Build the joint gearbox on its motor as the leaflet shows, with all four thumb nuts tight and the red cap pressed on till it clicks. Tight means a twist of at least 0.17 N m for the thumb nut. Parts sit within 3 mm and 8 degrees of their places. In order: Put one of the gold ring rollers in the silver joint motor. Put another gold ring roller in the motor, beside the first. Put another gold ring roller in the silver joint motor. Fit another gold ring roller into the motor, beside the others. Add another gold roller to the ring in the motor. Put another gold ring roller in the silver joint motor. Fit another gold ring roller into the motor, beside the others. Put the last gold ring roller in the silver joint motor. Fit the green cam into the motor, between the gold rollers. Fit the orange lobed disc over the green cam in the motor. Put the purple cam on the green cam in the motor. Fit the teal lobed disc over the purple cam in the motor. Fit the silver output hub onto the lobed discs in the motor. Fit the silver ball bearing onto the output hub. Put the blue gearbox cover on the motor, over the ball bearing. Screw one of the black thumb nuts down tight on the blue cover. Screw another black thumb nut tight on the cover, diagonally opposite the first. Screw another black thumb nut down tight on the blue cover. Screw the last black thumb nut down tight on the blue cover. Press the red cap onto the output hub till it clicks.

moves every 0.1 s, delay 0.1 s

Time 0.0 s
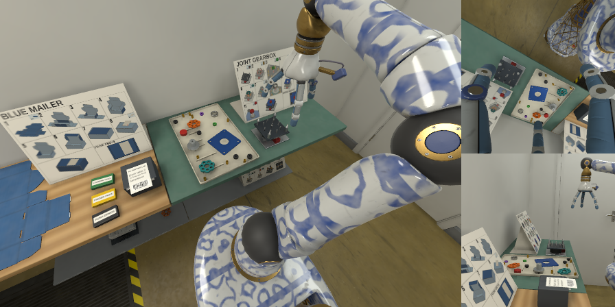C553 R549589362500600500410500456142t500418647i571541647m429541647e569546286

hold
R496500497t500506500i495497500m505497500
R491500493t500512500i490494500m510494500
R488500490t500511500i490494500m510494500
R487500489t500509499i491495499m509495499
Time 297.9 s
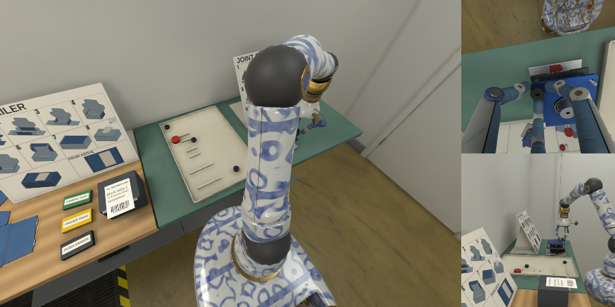C553 R570631375500600500400500503029t500477647i519511647m481511647e524542314

R500499500500449500500
R500500500501460500500
R500500500501473500500e501499498
R500500500500486500500
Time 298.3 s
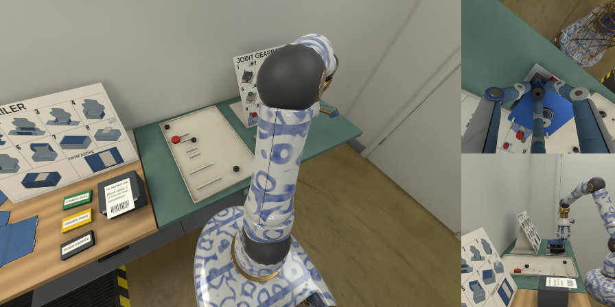C553 R570630375500600501420501439029t500477647i519511647m481511647e527541312

hold
hold
hold
hold
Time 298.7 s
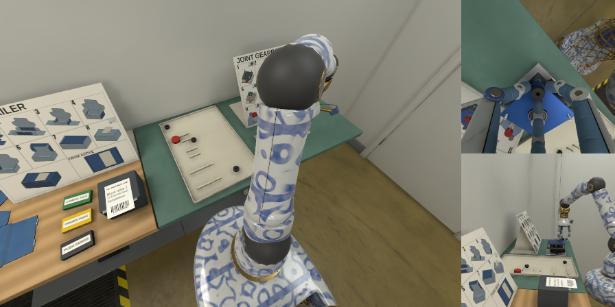C553 R570630375500600501425501433029t500477647i519511647m481511647e527541312

hold
R500499499500503500500t500507500i495497500m505497500
R500499499500507500500
R500500500500513500500t500507499i494497499m505497499
R500500500500521500500t500501499i494497500m505497500
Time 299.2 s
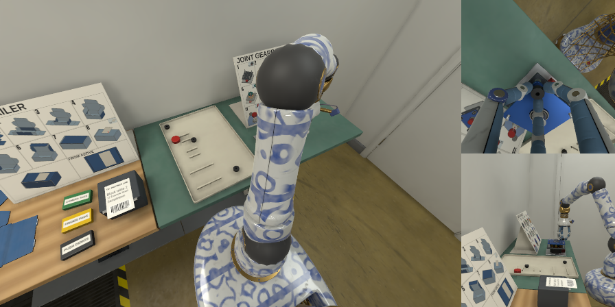C553 R570630375500600501421501439021t500481648i516509647m484510647e526541312

R500500499500536500500t500505498i495498498m504497498
R500500499500548500500t500509496i491495495m508494495
R500500500500552500500t500513495i488494493m512492493
R500500500500553500500t500512495e488504507
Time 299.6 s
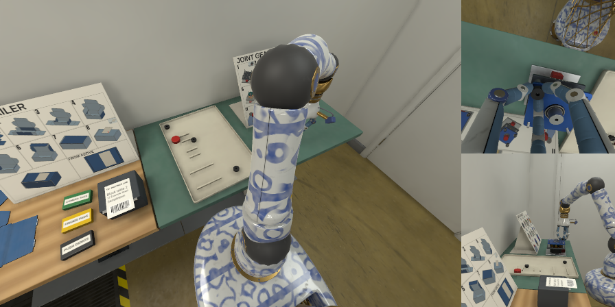C553 R570630375500600501400501494019t500482647i515508647m485509647e525541313

R500500500500553500500t500511495
R499500500500553500500
R500500500500554500500
R500500500500554500500e486507510
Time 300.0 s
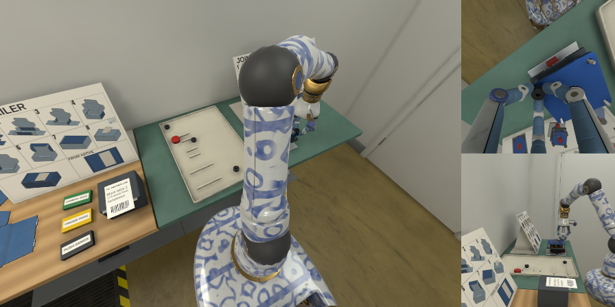C553 R570631375501600501434500575018t500483647i514508647m485510647e519543317

R500499499500554500500
R500499499500554501500
R500500500500554501500m511490494e485510512
R500500500500554500500
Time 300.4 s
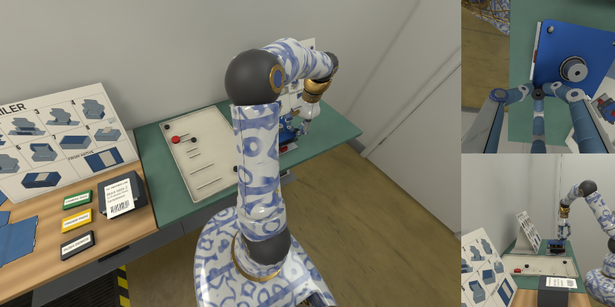C553 R570631375500600501510499600018t500484647i515509647m485510647e512547321

R500500500500554500500
R500499499500554500500e484514513
R500499499500554500500
R500500499500554500500
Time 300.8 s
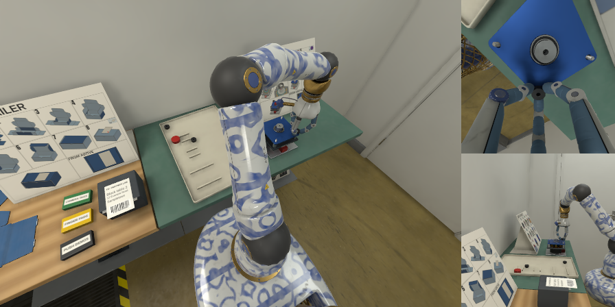C553 R570630375500600501580499560018t500484647i515509647m485510647e506553327

R500500499500553500500e486517515
R500500499500554500500t500509496i487494493m510490493
R500500499500554500500e488520515
R500500499500553500500
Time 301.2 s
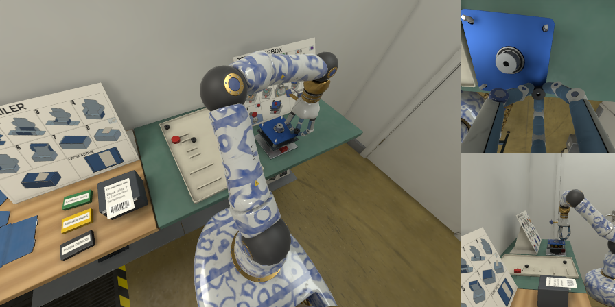C553 R570630375500600501599500483018t500483647i515508647m486509647e500561333

R500500499500554500500
R500500499500554500500e492520514
R499500499500554500500
R499500499500553500500e494521513
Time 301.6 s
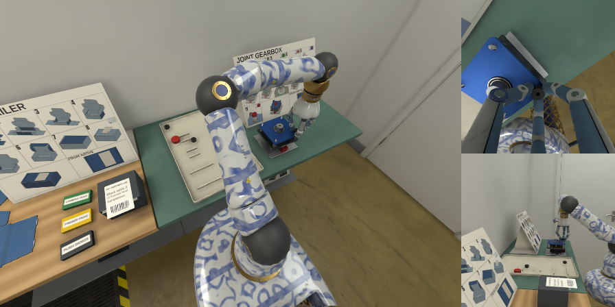C553 R570630375501600501555500416018t500483647i515508647m486509646e496569339

R500499499500553501500
R500500499500554501500e497520512
R500500499500555500500
R499499499500554500500e498519510
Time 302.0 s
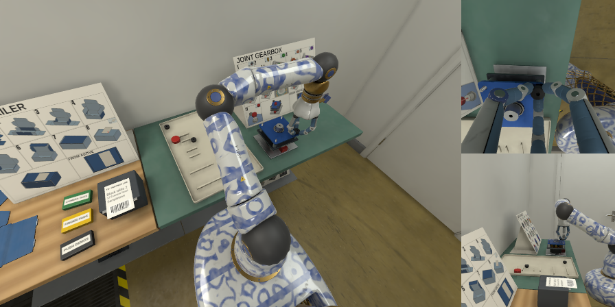C553 R570631375500600501487501401018t500482647i515508646m486509646e495576343

R499499499500553500500
R500500500500551500500
R500500500500541501500e502514507
R500499500500528501500
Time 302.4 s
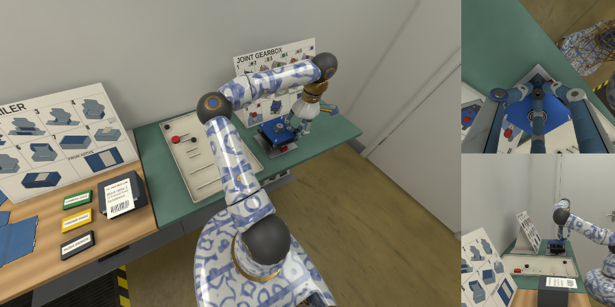C553 R569630375501600501418501443018t500482647i515508646m485508646e494585347

R500499500500515500500
hold
hold
R500499500500497500500t500508497i491497496m508494496
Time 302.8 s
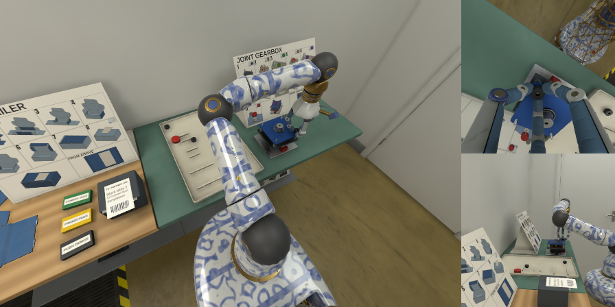C553 R569630375501600501411501455018t500482647i515508646m485508646e494586348

R500499500500493500500t500503499i497499499m503498499
R500499500500486500500t500499500i501500500m499500500
R499500500499478500500t500499500m499500500
R499500500499464500500t500498500i502500500m499501500e500490496
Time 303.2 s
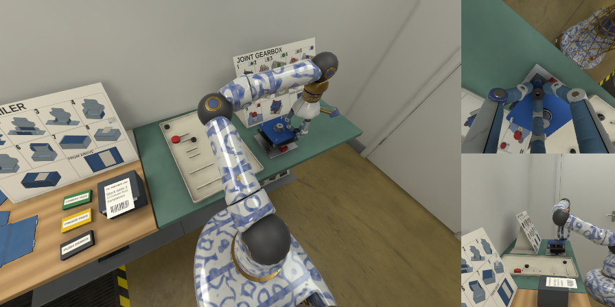C553 R569630375501600500422501437022t500480648i516509647m483509647e494584347

R500500500500453500500t500498499i502501499m499502499
R500500500500447500500t500496499i504501499m497502499e501483492
R500499499500446500500t500497500i503501500m498501500
R500499500500447500500t500498500m498501500e502483490
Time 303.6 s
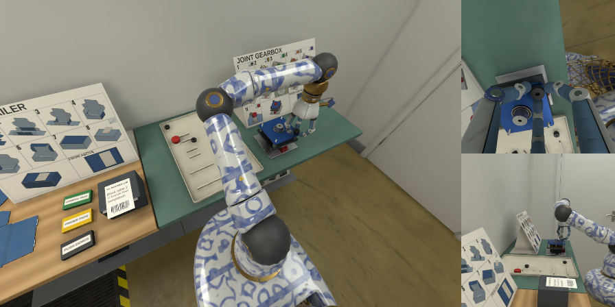C553 R569631375500600500487500401028t500477647i519510646m481510646e495577343

R500499500500446500500
R500500500500446500500t500501499i500501500
R500500500500446500500t500501500e505481489
R500499500500446500500
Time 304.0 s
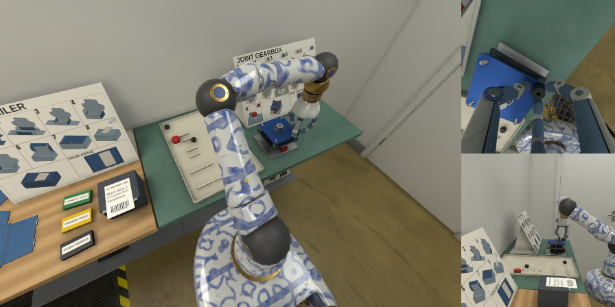C553 R570631375500600500564500423029t500477647i519511646m481511646e497568339

R500499500500447500500
R500499499500447500500e507482487
R500500499500448500500
R500500500500460500500
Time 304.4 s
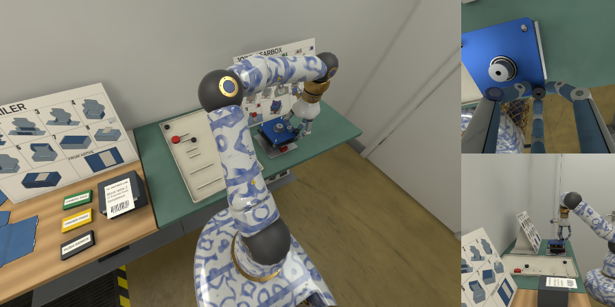C553 R570631375500600500600500492029t500477647i519511646m480511646e501560333

R500499500500472500500
R500499500500486500500
hold
R500500500
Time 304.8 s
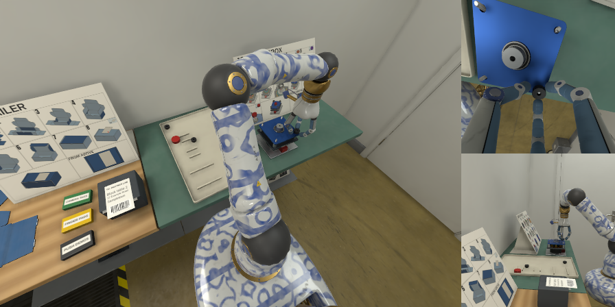C553 R570631375500600500598500519029t500477647i519511646m480511646e503557330

hold
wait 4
R500500501500503500500t500506499i496498500m504498500
R501500501500507500500
R501500501500513500500t500505500i496498500e496508506
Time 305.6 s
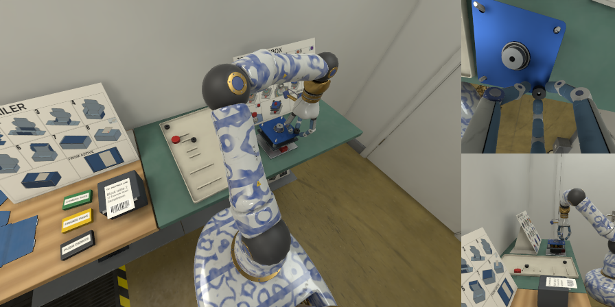C553 R570631375500600500599500515024t500481646i518510647m482510646e502558331

R501500500500522500500t500499500i496497500m504498500
R501500500500535499500t500501500i499500500m501500500
R501500500500546500500t500504498i495498498m504497498e490517512
R500500500500552500500t500509497i492497496m507495496
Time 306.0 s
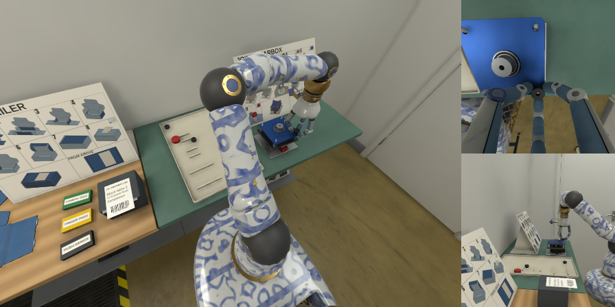C553 R570630375500600500598500482021t500481647i516508647m484510647e500561334

R500500501500553500500t500510496i489495494m509493495
R500500500500553500500m509493495e493520512
R500500500500553500500
R500500500500553500500e495520512
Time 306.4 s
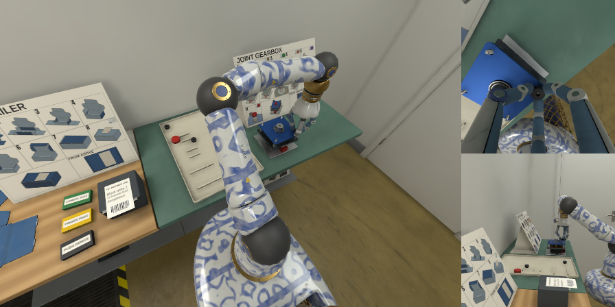C553 R570630375500600500556500417019t500483647i515508646m485509646e497570339

R501500500500552500500m509492495
R500499500500553500500e497519510
R500499500500553500500m507490495
R500500500500553500500i488498495m507488495
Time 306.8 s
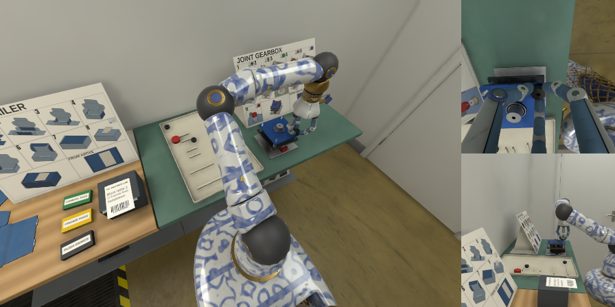C553 R570630375500600500479500402019t500483646i516506646m486512646e495578344

R500500500500552500500t500508496i487500495m506488495e499517508
R500499500500540500500
R500500500500528500500i486502495m505487495
R500500499500515500500
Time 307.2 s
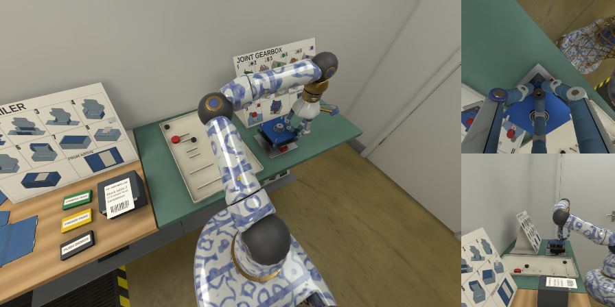C553 R570630376500600501417501444019t500483646i517505646m487511646e495585347

Ri486504495m504486495
hold
hold
R500499501500498500500t500504498i494500498m504494497
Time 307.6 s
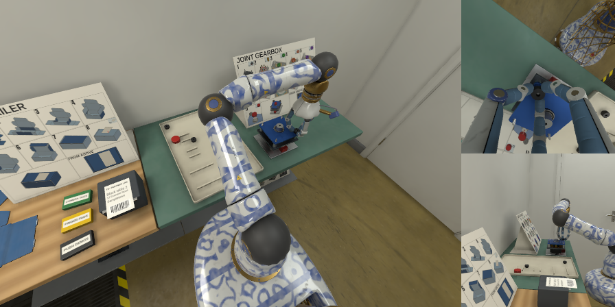C553 R570630375501600500413501451018t500483646i516506646m486511646e495585348

R500499501500494500500t500499500i500499500m501500500e500501501
R500500501500486500500i501500500m499500500
R500500500500479500500t500499500i501500500m498500500
R500500500500471500500t500498500i501501500m498500500
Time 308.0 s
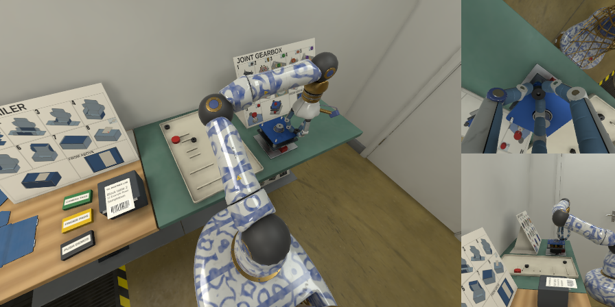C553 R570631376500600500421501438022t500482646i518506646m485513646e495584347

R500500500500463500500t500497500i502501500m498501500e500489494
R500499500500460500500i502501499
R500499500500461500500
R500500500500467500500t500499500i500502500m498499500e500491495
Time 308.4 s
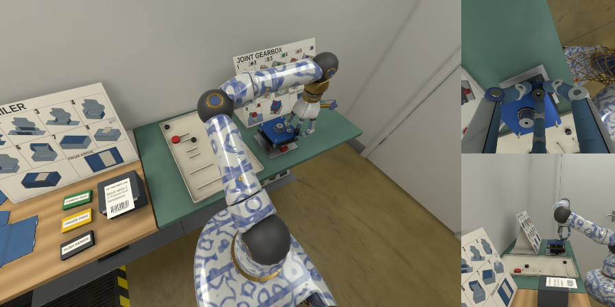C553 R570630375500600501465501406026t500479646i519507646m483513646e495578344

R500500500500475499500i500503501
R499500500500487500500i500503501
R500499499500496500500m499499500
Rm499499500
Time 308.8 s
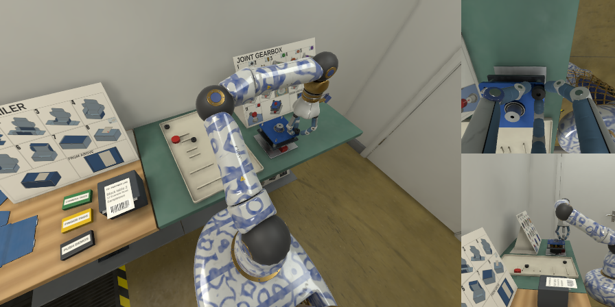C553 R570630376500600501496501400028t500478646i519510646m482512646e495576343

R500500500i500501500
hold
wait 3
Rt500505500i496498500m504498500
hold
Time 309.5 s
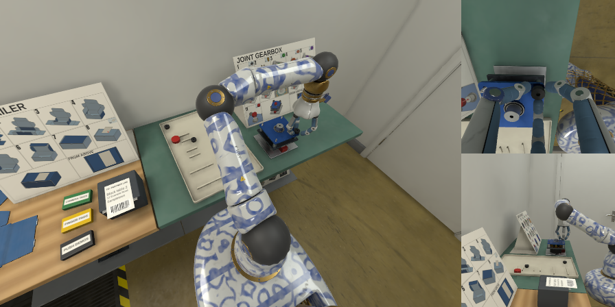C553 R570630375500600500496500400028t500478646i519511646m481511646e495576343

Rt500505500i496498500m504498500
Rt500500499i496497500m502499500
Rt500501499i499499499
Rt500508497i492495496m509494496
Rt500514494i485491491m516490491
Rt500517492i480489488m520488487
R500500500500502500500
